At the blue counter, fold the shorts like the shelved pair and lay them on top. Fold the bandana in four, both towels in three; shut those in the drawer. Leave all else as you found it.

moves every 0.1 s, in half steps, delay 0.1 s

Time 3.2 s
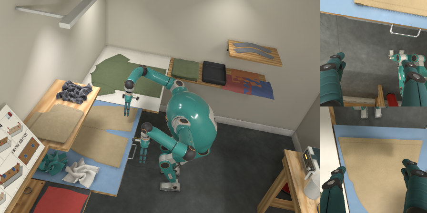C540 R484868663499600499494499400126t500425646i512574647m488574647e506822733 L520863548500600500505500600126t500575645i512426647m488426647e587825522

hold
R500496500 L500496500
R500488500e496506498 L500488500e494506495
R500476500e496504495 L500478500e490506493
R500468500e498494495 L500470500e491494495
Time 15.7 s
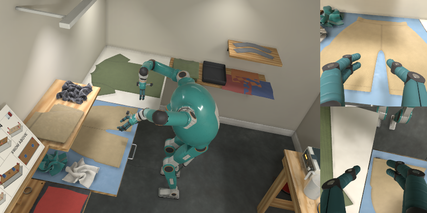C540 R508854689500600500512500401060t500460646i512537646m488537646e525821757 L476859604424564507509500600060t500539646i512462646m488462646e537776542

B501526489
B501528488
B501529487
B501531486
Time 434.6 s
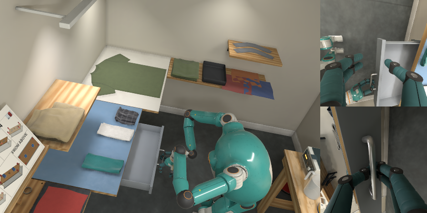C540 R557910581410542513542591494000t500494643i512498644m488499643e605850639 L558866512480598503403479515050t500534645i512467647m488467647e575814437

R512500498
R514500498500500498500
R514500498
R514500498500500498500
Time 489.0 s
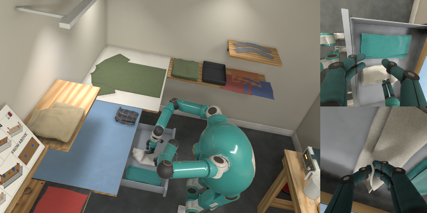C540 R529902586478597503535511407000t500491646i512506647m488505648e573836651 L550878534480598503403479513037t500527645i512474646m488474646e546795465

R483490507504490514500
R484490504506490513500
R482490505506492511500
R482492505504492512500
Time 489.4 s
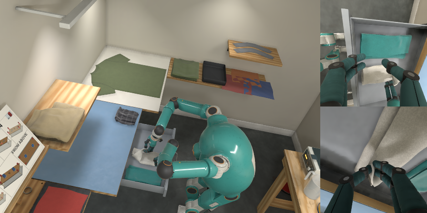C540 R525899588468595505541519411000t500491646i512506647m488505648e573834652 L550878534480598503403479513037t500527645i512474646m488474646e546795465

R482492505504492514500
R482494505506492513500
R480496505506490513500
R480500505506492513500
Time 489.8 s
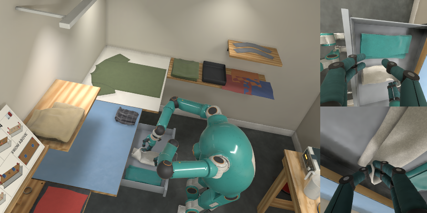C540 R521897589459591506544526414000t500491646i512506647m488505648e573833653 L550878534480598503403479513037t500527645i512474646m488474646e546795465

R480504505506492513500
R482506503506492513500
R482508503506492515500
R482508501506494515500
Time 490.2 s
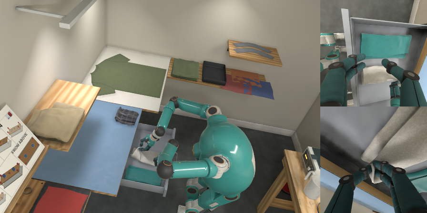C540 R517898590451587507546533418000t500491646i512506647m488505648e574834653 L550878534480598503403479513037t500527645i512474646m488474646e546795465

R482506501506494513500e494502499
R484504502504494512500
R488502504503496508500
R494498501503498504500
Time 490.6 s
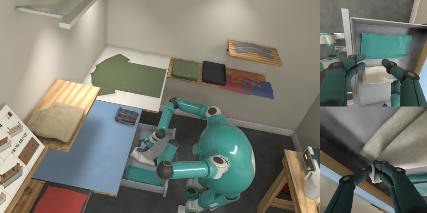C540 R513899590442581508546541422000t500491646i512506647m488505648e573835653 L550879534480598502403480513037t500527645i512474646m488474646e546796465

hold
hold
hold
hold
R500502500500498500500
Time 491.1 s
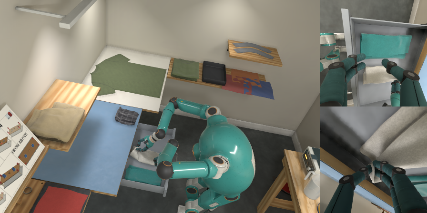C540 R512899590440580509546543423000t500491646i512506647m488505648e573835653 L550878534480598503403479513037t500527645i512474646m488474646e546796465

R500502502504492499500
R499504504510488497500
R499504504514480496500
R499506506515476494500
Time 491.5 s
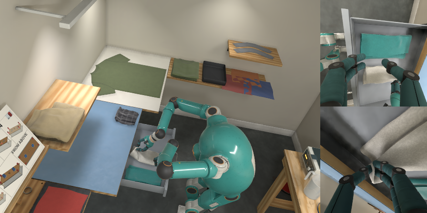C540 R512900591441580508554547430000t500491646i512506647m488505648e573834653 L550878534480598503403479513037t500527645i512474646m488474646e546796465

R497508508517474493500
R497508507517474493500
R499508506517474493500
R499508506517474493500
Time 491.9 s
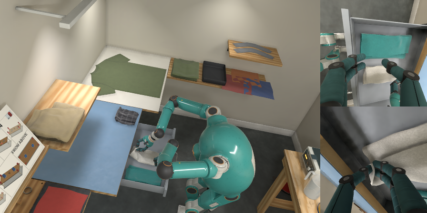C540 R512901592443582507567551446000t500491646i512505647m488505648e572831653 L550878534480598503403479513037t500527645i512474646m488474646e546796465

R499508508518474495500
R499506506516476496500
R499506504513480494500
R498504502510486497500
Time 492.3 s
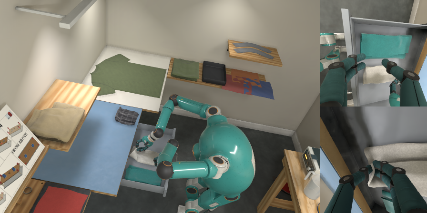C540 R512903593446584507578554468000t500491646i512505647m488505648e571828653 L550878534480598503403479513037t500527645i512474646m488474646e546796465

hold
R502502500500498500500
hold
hold
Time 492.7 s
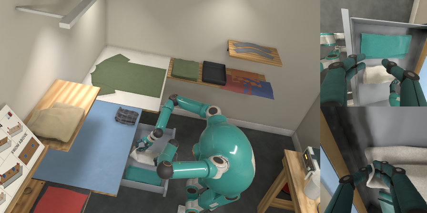C540 R512904593446584507579554472000t500491646i512505647m488505648e571828653 L550878534480598503403479513037t500527645i512474646m488474646e546796465

R500498502t500513494i500492496m500489495
Rt500506496i500499498m500497497
Rt500494498i500509499m500508498
Rt500488499i500513500m500514499
Rt500487500i500514500m500515499
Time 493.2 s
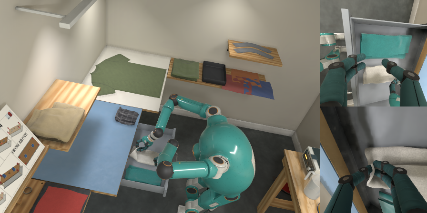C540 R512903594446584507579554472000t500490645i512508646m488507647e571828653 L550878534480598503403479513037t500527645i512474646m488474646e546796465

Rt500492501i500508501m500510501
Rm500504500
hold
hold
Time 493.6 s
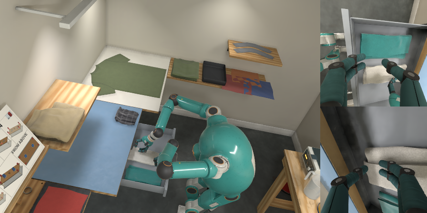C540 R512903594446584507579554472025t500478645i512520647m488520647e571828653 L550878534480598503403479513037t500527645i512474646m488474646e546796465

R503494504t500501500
R505488507502502498500
R506482511
R508478511
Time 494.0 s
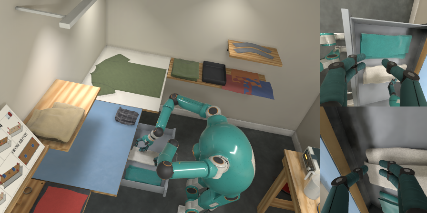C540 R512902595446584508579553471024t500479646i512520647m488520646e572827654 L550878534480598503403479513037t500527645i512474646m488474646e546796465

R510476513499498496500
R512476512501496494500
R514476512501498492500
R516478512501498492500
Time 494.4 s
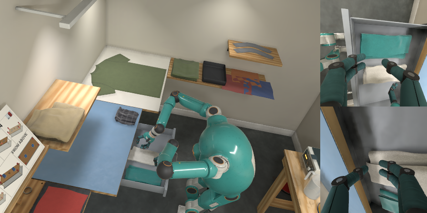C540 R515896598450586507582550473024t500479646i512520647m488520646e574822657 L550878534480598503403479513037t500527645i512474646m488474646e546796465

R516478510501498492500
R517478508501498492500
R517478508501496490500
R519478505500496488500
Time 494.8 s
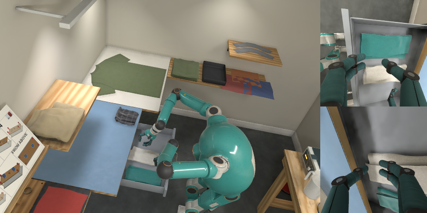C540 R519892600454589507585546474024t500479646i512520647m488520646e575818659 L550878534480598503403479513037t500527645i512474646m488474646e546796465

R519478505501496490500
R521480503501496490500
R521480503499496490500
R521480503499496490500
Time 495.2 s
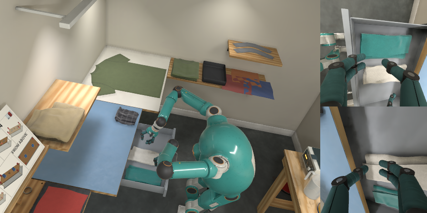C540 R523887600461592506589539477024t500479646i512520647m488520646e577814661 L550878534480598503403479513037t500527645i512474646m488474646e546796465

R521480503501496490500
R519480503501498490500
R517484504501498492500
R512490502501498494500
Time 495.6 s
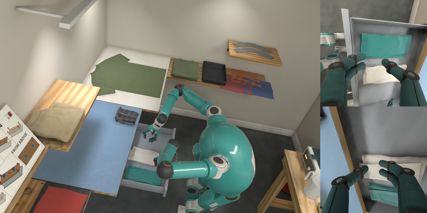C540 R528883601468594505592533479024t500479646i512520647m488520646e579811663 L550878534480598503403479513037t500527645i512474646m488474646e546796465

R506494501
R500498500500500498500
hold
hold
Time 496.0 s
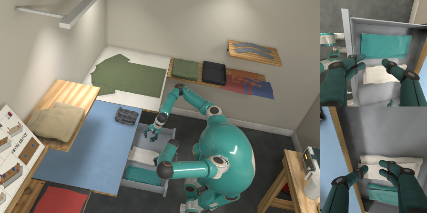C540 R529882601470595505593530480024t500479646i512520647m488520646e579809663 L550878534480598503403479513037t500527645i512474646m488474646e546796465

R500500500
B501498500
B502494500
B503490500
B503486500
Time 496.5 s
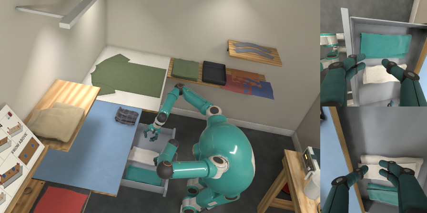C540 R529882603470595505593530480024t500479646i512520647m488520646e579809666 L550878536480598503403479513037t500527645i512474646m488474646e546796467

B504482500
B505479500
B506476500
B507473500
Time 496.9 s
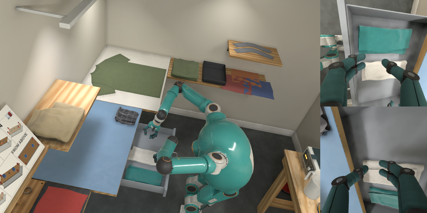C540 R528882611470595505593530480024t500479646i512520647m488520646e578809675 L549878544480598503403479513037t500527645i512474646m488474646e545796476

B508470500
B508467500
B509466500
B509464500
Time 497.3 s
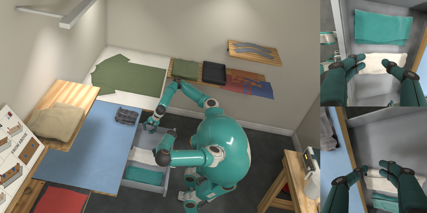C540 R526882623470595505593530480024t500479646i512520647m488520646e576809685 L548878556480598503403479513037t500527645i512474646m488474646e544796487

B509463500
B509462500
B510462499
B510462499
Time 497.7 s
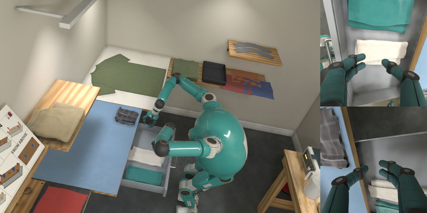C540 R525882642470595505593530480024t500479646i512520647m488520646e574809706 L546878575480598503403479514037t500527645i512474646m488474646e541796508

B509463500
B509464500
B509466500
B508468500
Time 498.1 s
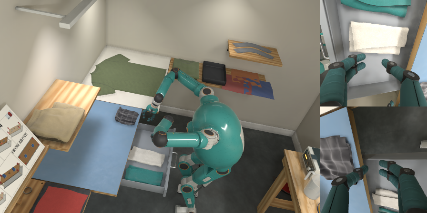C540 R523882657470595505593530480024t500479646i512520647m488520646e573809719 L544878590480598503403479514037t500527645i512474646m488474646e540796520

B507470500
B507472500
B506475500
B505478500
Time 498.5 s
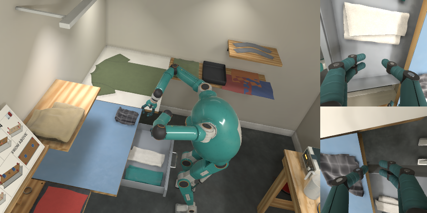C540 R521882671470595505593530480024t500479646i512520647m488520646e572809733 L543878604480598503403479514037t500527645i512474646m488474646e538796534

B505482500
B504486500
B503490500
B502494500
